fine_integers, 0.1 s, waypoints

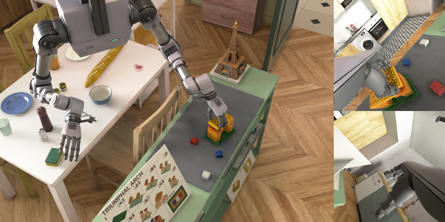R 454 -291 1103, 54 -45 -71, 79 -1 61, 96, tips 15 -12 123, 26 105 124, 5 106 125, -16 106 122, -40 102 103. L 425 421 932, 0 0 -100, -95 -31 0, 57, tips 16 -12 124, 24 -84 125, 5 -84 125, -12 -43 56, -28 -41 51. Base. Camera 1493 -301 2356, -63 27 -72, 42 91 -3
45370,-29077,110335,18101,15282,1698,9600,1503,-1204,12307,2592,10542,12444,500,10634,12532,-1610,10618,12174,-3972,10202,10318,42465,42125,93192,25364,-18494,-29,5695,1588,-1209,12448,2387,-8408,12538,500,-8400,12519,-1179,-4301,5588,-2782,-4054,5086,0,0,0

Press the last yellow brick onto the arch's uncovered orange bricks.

45374,-29099,110314,18130,15292,1694,9600,1499,-1201,12307,2592,10539,12445,500,10631,12533,-1610,10615,12175,-3972,10200,10320,42458,42082,93114,25394,-18492,-84,4338,2101,-5828,10937,2186,-5900,12140,500,-6033,11913,-1158,-4215,5582,-2741,-3972,5080,-15,45,6
